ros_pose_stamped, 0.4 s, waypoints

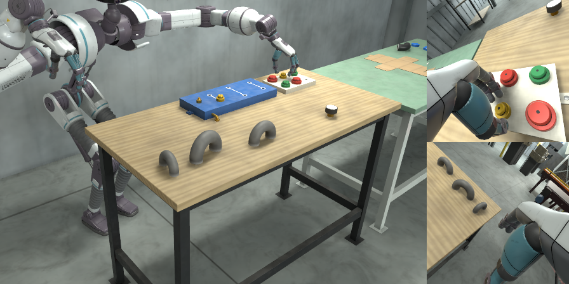R 461 -519 1129, 0 0 -100, 100 0 0, 119, tips 21 -14 152, 30 130 154, 6 130 155. L 765 583 910, -1 0 -100, -97 -25 1, 45, tips 21 -25 153, 34 -91 154, 9 -91 154. Base. Camera 1589 -1395 1640, -47 74 -48, 84 54 2
right_pose: {position: {x: 0.4605, y: -0.5187, z: 1.1290}, orientation: {x: 0.707, y: 0.707, z: 0.000, w: 0.000}}
right_gripper: {position: 0.1190}
right_thumb: {thumb_x: 0.0213, thumb_y: -0.0135, thumb_z: 0.1519}
right_index: {index_x: 0.0300, index_y: 0.1296, index_z: 0.1536}
right_middle: {middle_x: 0.0057, middle_y: 0.1302, middle_z: 0.1545}
left_pose: {position: {x: 0.7650, y: 0.5835, z: 0.9097}, orientation: {x: 0.792, y: -0.611, z: -0.003, w: 0.003}}
left_gripper: {position: 0.0452}
left_thumb: {thumb_x: 0.0214, thumb_y: -0.0253, thumb_z: 0.1527}
left_index: {index_x: 0.0337, index_y: -0.0907, index_z: 0.1544}
left_middle: {middle_x: 0.0094, middle_y: -0.0912, middle_z: 0.1544}
base: {forward: 0.0000, left: 0.0000, turn_left: 0.000}

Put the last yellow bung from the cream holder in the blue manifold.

left_pose: {position: {x: 0.7652, y: 0.5837, z: 0.8941}, orientation: {x: 0.790, y: -0.613, z: -0.004, w: 0.001}}
left_gripper: {position: 0.0240}
left_thumb: {thumb_x: 0.0215, thumb_y: -0.0368, thumb_z: 0.1527}
left_index: {index_x: 0.0337, index_y: -0.0790, index_z: 0.1545}
left_middle: {middle_x: 0.0094, middle_y: -0.0790, middle_z: 0.1544}
base: {forward: 0.0000, left: -0.0004, turn_left: 0.000}
